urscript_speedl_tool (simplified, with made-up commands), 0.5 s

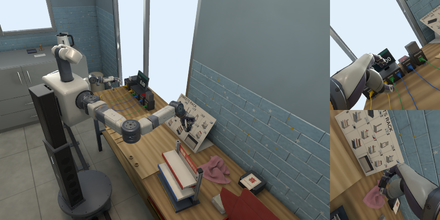R 204 909 1107, 24 94 -25, 58 7 81, 21, tips 14 29 125, 23 65 126, 7 65 125, -10 42 56, -22 42 51. L -386 985 1769, 58 79 18, -72 61 -33, 70, tips 15 -5 125, 24 -89 126, 7 -89 125, -10 -40 66, -22 -39 60. Base. Camera 1176, 3 57 82, 100 -6 0

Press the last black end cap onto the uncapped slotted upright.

right: speedl(in_tool([-0.067, -0.197, -0.070, 0.07, 0.16, 0.62]), a=5)
right: rq_move(240)
right: set_thumb([0.000, -0.006, 0.002])
right: set_index([0.001, 0.003, 0.002])
right: set_middle([-0.001, 0.004, 0.003])
right: set_ring([-0.002, 0.002, 0.000])
right: set_little([0.000, 0.000, 0.000])
left: speedl(in_tool([0.000, 0.000, 0.000, 0.00, 0.00, 0.00]), a=5)
left: rq_move(70)
left: set_thumb([0.000, 0.000, 0.000])
left: set_index([0.000, 0.000, 0.000])
left: set_middle([0.000, 0.000, 0.000])
left: set_ring([0.000, 0.000, 0.000])
left: set_little([0.000, 0.000, 0.000])
set_base([0.000, 0.000, 0.000])
